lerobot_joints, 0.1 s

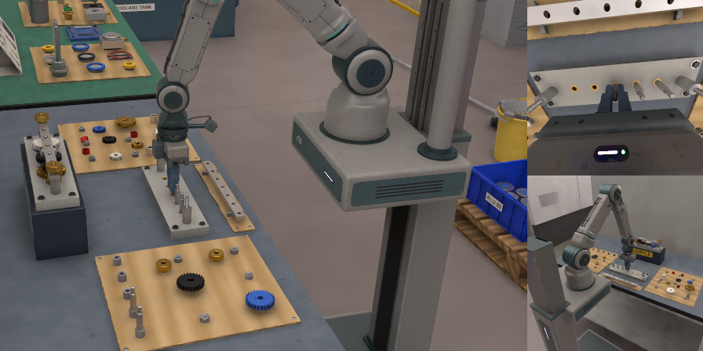R joints 4 41 -2 121 4 18 -12, 483 -41 41, 0 0 -100, -5 100 0, 9. Torso joints 580. Base. Camera 768 1485 870, -28 -84 -46, -96 29 5
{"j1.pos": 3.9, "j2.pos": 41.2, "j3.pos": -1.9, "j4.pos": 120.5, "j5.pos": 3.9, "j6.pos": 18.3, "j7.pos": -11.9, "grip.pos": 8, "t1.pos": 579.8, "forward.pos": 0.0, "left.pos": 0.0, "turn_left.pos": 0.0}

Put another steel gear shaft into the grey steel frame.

{"j1.pos": 3.9, "j2.pos": 41.3, "j3.pos": -1.9, "j4.pos": 120.5, "j5.pos": 3.9, "j6.pos": 18.3, "j7.pos": -11.8, "grip.pos": 22, "t1.pos": 579.8, "forward.pos": 0.2, "left.pos": 0.0, "turn_left.pos": 0.0}
